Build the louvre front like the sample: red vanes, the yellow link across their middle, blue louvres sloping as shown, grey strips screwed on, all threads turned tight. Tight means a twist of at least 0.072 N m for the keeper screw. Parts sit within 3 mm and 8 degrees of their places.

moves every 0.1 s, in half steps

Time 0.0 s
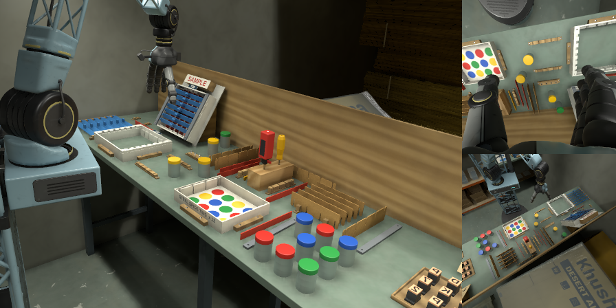C521 R438584616500600500451500587153t500408676i530590678m500590678r470590678e405455522

hold
R505502493t500503500i500497500m500497500r500497500
R514508483t500507500i500493500m500493500r500493500
R526514472500498500500t500510500i500490500m500490500r500490500
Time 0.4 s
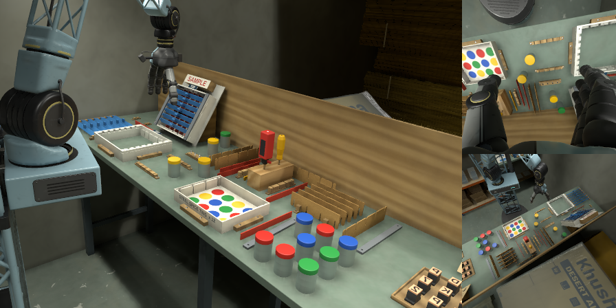C521 R440585614500600500451500587149t500413677i530585679m500585679r470585679e405454522

R531516465502498502500t500510500i500490500m500490500r500490500
R533518465502498502500t500509499i500490499m500490499r500490499
R535518463t500508499i500490499m500490499r500490499
R535518463500498500500t500507500i500489500m500489500r500489500
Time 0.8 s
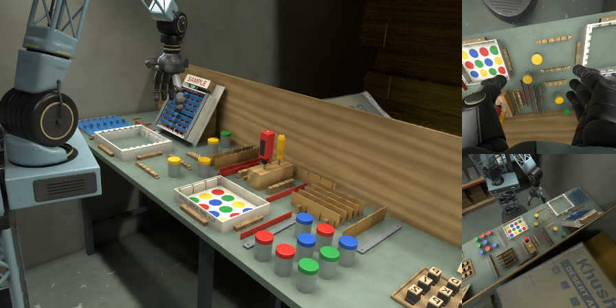C521 R447589606499600501450498586125t500424676i530571678m500571678r470571678e407454519

R533518463500498500500t500506500i500489500m500489500r500489500
R535518463502498500500t500507500i500489500m500489500r500489500
R535518463502498500500t500508500i500489500m500489500r500489500
R535518463500498502500t500508499i500489500m500489500r500489500
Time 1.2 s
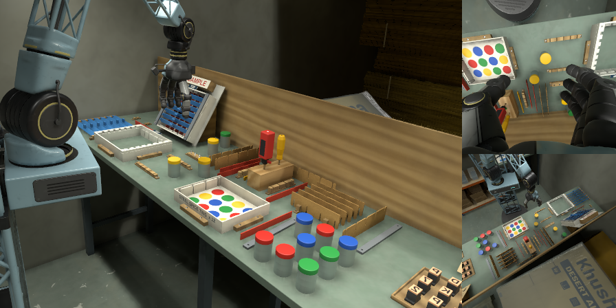C521 R454593598498600502448497585104t500431676i530558678m500558678r470558678e410453516

R533518463500498502500t500509499i500489500m500489500r500489500
R535518463500498500500t500510500i500488500m500488500r500488500
R535518463500498500500t500510500i500488500m500488500r500488500
R533518463502498500500t500510500i500488500m500488500r500488500
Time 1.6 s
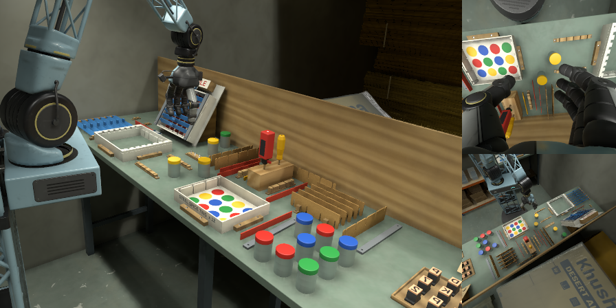C521 R461597590497600502447497585080t500442676i530544678m500544678r470544678e413454515

R535518463502498500500t500510500i500488500m500488500r500488500
R533516463500498500500t500510500i500488500m500488500r500488500
R533518463500498500500t500511500i500488500m500488500r500488500
R535520463500498502500t500512500i500488500m500488500r500488500
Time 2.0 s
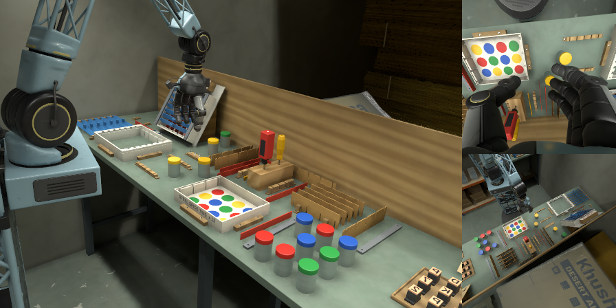C521 R468601583497600503446496584054t500453676i530530678m500530678r470530678e416454513

R535518463500498502500t500512500i500488500m500488500r500488500
R535518463502498500500t500512500i500490500m500490500r500490500
R533518463502498500500t500512500i500495500m500495500r500495500
R533518463500498500500t500512500i500496500m500496500r500496500
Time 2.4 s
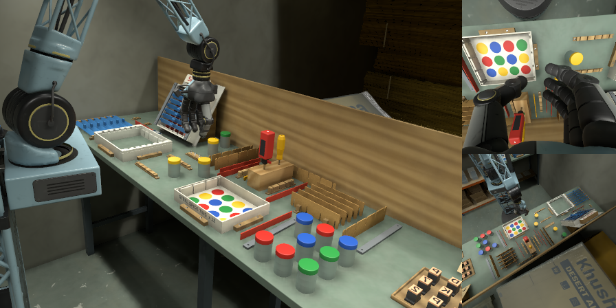C521 R476604575496600504444494583030t500466676i530520678m500520678r470520678e420455512

R535518463500498500500t500513500i500498500m500498500r500498500
R535518465502498500500t500506500i500499500m500499500r500499500
R533518463502498500500t500506498i500496499m500496499r500496499
R533518463500498500500t500502500i500499500m500499500r500499500
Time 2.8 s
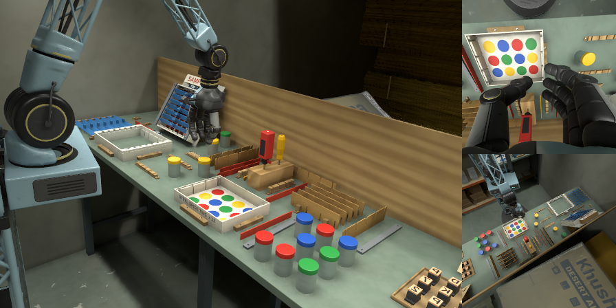C521 R483608567496600505443493582018t500476675i530517678m500517678r470517678e425456510

R533518463500498500500t500505500e520508500
R535518463500498500500t500506498i500498499m500498499r500498499e520508500
R535518463502498500500t500513496i500494498m500494498r500494498e524508496
R535518463502498502500t500501500i500501500m500501500r500501500
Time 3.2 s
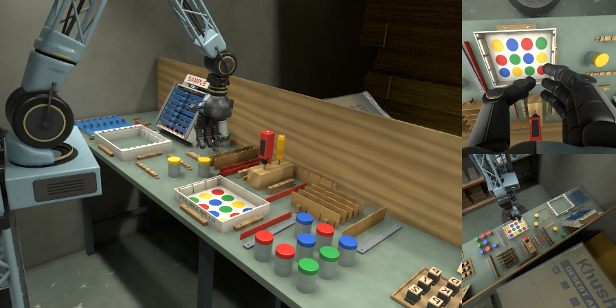C521 R490612559495600506442492581007t500484673i530514677m500514677r470514677e430457510

R533518463500498502500t500498502i500503501m500503501r500503501
R533518463500498500500
R535518463
R535518463502498500500
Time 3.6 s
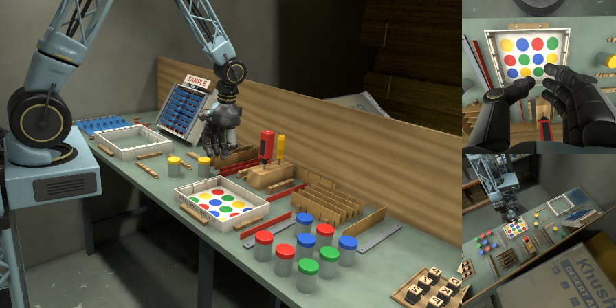C521 R497616551494600506441492580014t500480676i530517678m500517678r470517678e436459508

R535518465
R533518463500498500500
R533518463500496500500
R533520463
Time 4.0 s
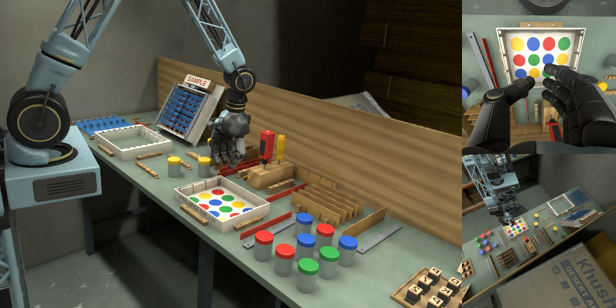C521 R505620543494600507439491579014t500480676i530518678m500518678r470518678e442462505

R535518463502498500500
R535518463
R533518463502498500500
R533518463
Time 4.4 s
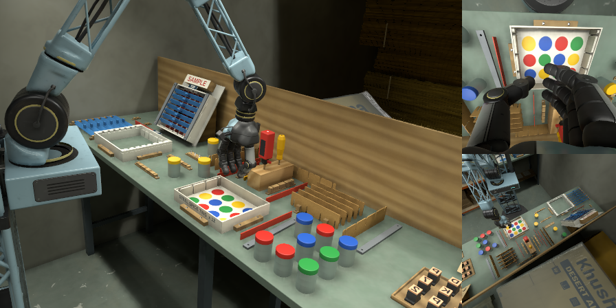C521 R512624535493599508438490578014t500480676i530518678m500518678r470518678e449465502

R535518463500498502500
R535518463e529518491
R535518463500498500500e527516491
R533518463502498500500e527516486
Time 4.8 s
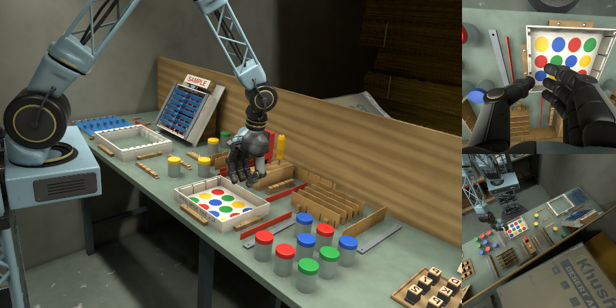C521 R519628527492599508437489577014t500480676i530518678m500518678r470518678e455468499

R533518463502498500500
R526514472
R511506489
hold
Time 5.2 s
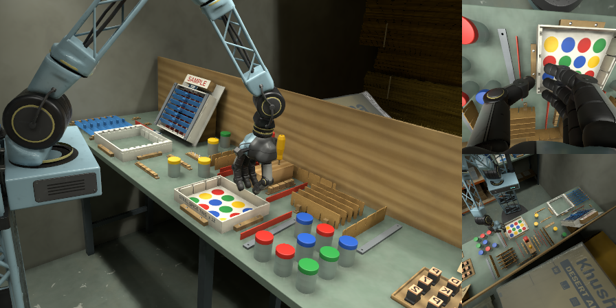C521 R523631523492599509436488576014t500480676i530518678m500518678r470518678e460471496

hold
R504500496
R515508485500498500500
R528514471
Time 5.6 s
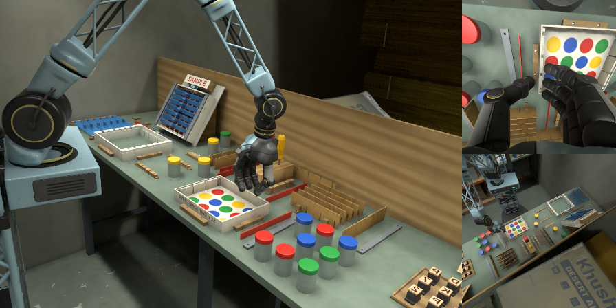C521 R525632521492599509436488576014t500480676i530518678m500518678r470518678e461471496

R533520463502498500500
R533522463
R527532469502498500500
R520548478
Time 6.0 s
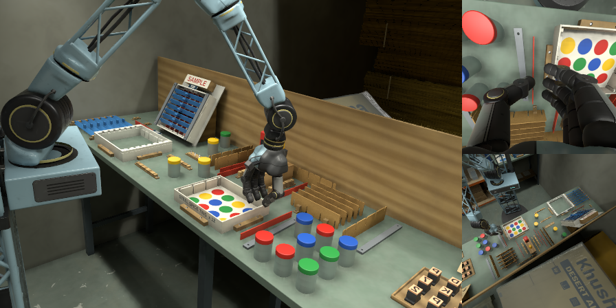C521 R531638514492599510435487575014t500480676i530518678m500518678r470518678e467476491

R511564489
R504570496
R500558500
R500538502
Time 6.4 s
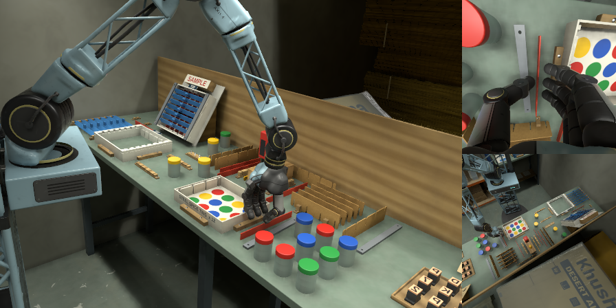C521 R533651513491599510435487575014t500480676i530518678m500518678r470518678e476484491

R498518500
hold
hold
hold
hold
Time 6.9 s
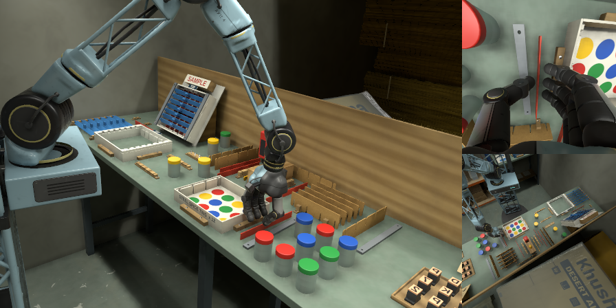C521 R532652513492599510435487575014t500480676i530518678m500518678r470518678e477486491

R505508506
R507516511500500502500e511514515
R505524510
R503526506
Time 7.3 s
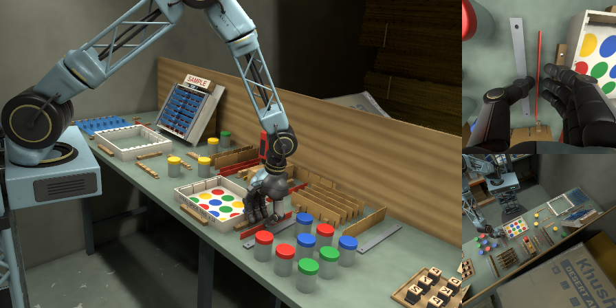C521 R533656515491599510435487575014t500480676i530518678m500518678r470518678e479488493

R500526500
R500522500
R500512500
hold
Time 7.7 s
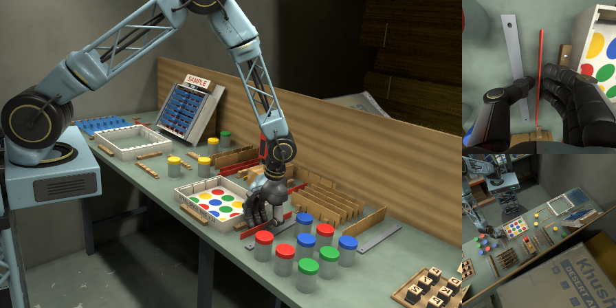C521 R533660515491599510435487575014t500480676i530518678m500518678r470518678e482491493

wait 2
Rt500504500i500497500m500497500r500497500
Rt500505500i500495500m500495500r500495500
Rt500505500
Rt500505500i500495500m500495500r500495500
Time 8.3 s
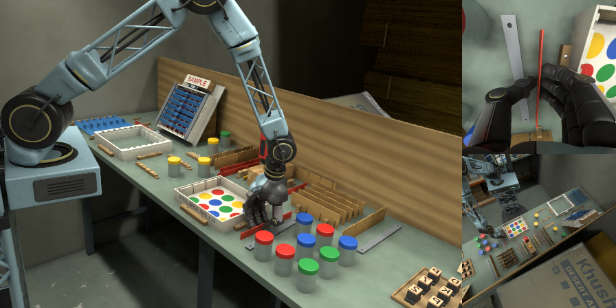C521 R533660515491599510435487575007t500484676i530514678m500514678r470514678e482491493

Rt500505500i500495500m500495500r500495500
Rt500505500i500495500m500495500r500495500
Rt500501500i500498500m500498500r500498500
Rt500505498i500498499m500498499r500498499
